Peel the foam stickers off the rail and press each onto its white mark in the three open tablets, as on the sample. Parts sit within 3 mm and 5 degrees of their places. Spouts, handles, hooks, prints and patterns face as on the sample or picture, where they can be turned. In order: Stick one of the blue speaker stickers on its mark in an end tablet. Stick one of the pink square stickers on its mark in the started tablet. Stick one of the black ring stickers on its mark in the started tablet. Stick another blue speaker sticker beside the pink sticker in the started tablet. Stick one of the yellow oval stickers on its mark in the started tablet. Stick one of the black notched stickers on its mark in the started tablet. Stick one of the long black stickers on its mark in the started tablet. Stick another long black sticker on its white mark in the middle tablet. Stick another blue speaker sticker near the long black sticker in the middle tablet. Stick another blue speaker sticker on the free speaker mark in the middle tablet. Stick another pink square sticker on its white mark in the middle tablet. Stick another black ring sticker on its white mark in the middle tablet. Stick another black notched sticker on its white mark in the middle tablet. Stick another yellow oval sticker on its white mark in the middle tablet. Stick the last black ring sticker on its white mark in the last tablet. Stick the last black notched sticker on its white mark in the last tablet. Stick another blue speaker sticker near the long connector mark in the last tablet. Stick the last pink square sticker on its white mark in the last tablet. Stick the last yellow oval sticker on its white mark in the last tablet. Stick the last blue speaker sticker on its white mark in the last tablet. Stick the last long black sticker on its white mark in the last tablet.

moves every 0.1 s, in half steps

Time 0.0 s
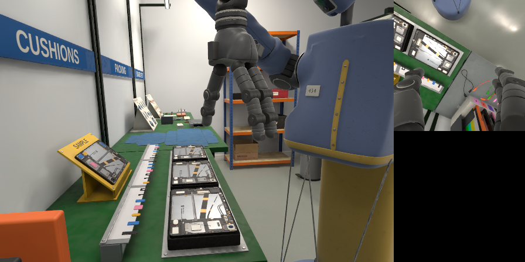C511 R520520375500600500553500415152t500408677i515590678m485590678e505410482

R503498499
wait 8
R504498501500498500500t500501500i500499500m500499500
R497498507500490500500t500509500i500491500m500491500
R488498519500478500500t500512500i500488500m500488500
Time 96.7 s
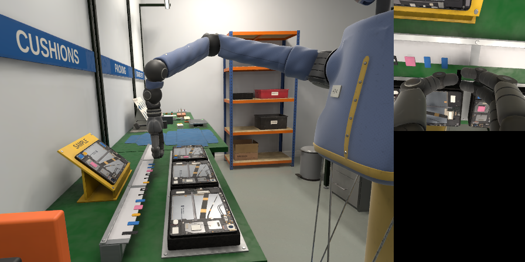C511 R462574504502600500491500600003t500486658i515512659m485512660e524449582

R611482492e534488546
R633488490499500502500e538490550
R636492489
R622494490500500500500
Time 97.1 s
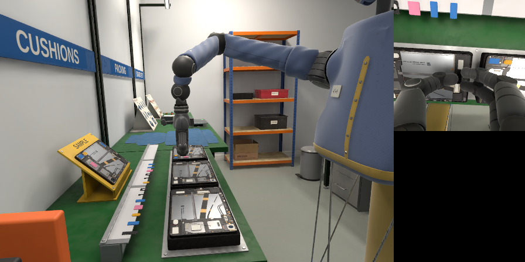C511 R490572503500600500491500600003t500486658i515512659m485512660e532447593

R595496493
R562498495e512502518
R534498496e507498509
hold
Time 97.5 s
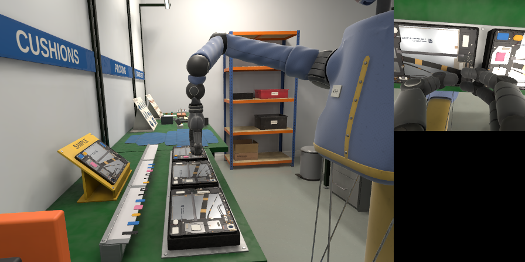C511 R502572502500600500491500600003t500486658i515512659m485512660e535446596

hold
hold
hold
R500510500
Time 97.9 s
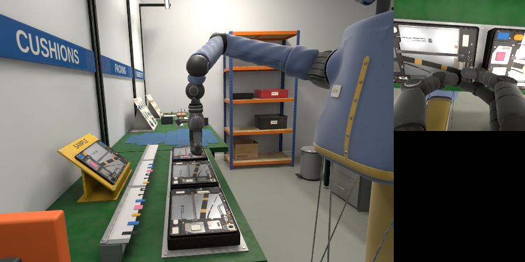C511 R501572502500600500491500600003t500486658i515512659m485512660e535446596

R497524501
R495528502
R495526502501500503500
R497522501
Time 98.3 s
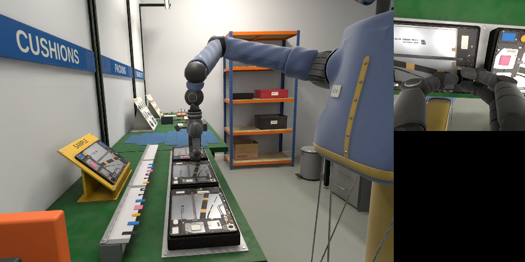C511 R500579503500600500491500600003t500486658i515512659m485512660e534450596

R500516500
R501510498
R503506499
R503502499
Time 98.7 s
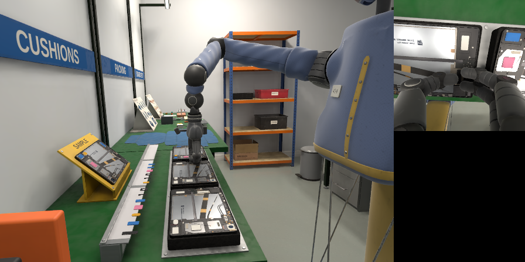C511 R500581503500600500491500600003t500486658i515512659m485512660e533452596

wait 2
Rt500501500m500499500
Rt500500501m500500501
Rt500498500i500502500m500502500
Rt500497500i500503500m500503500
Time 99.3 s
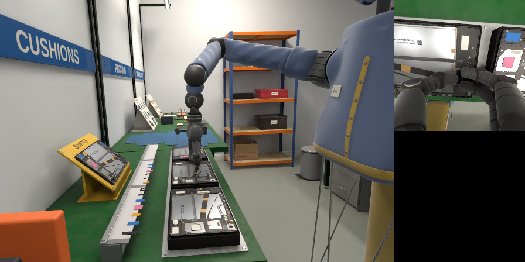C511 R500581503500600500491500600004t500486658i515512659m485512660e533452596

Rt500497500i500504500m500504500
hold
Rt500498500
Rm500502501
hold
